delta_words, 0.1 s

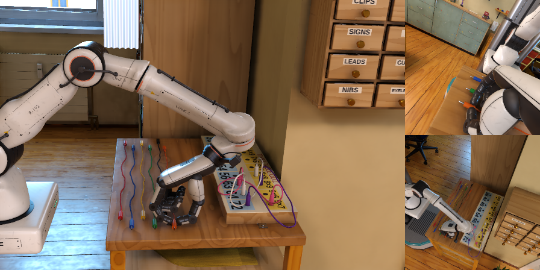R -41 659 1093, -8 97 -21, -99 -10 -4, 0, tips 25 53 155, 26 81 158, 9 62 105, -14 57 94, -31 56 85. Base. Camera 1438, 2 35 94, 100 -5 0

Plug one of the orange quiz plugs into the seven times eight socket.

R down 1 tipaway 0t500503497i500495497m500500497r500500497l501500497
